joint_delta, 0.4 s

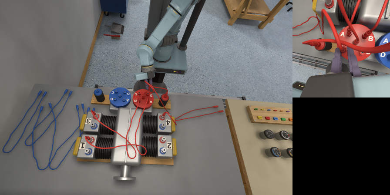R joints -22 20 -56 135 76 52 -139, 475 -101 217, 61 22 -76, 35 -94 1, 13. Torso joints 576. Base. Camera 901 -174 883, -47 7 -88, -4 99 10

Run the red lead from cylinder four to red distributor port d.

R521526516508534518455488 B500500500
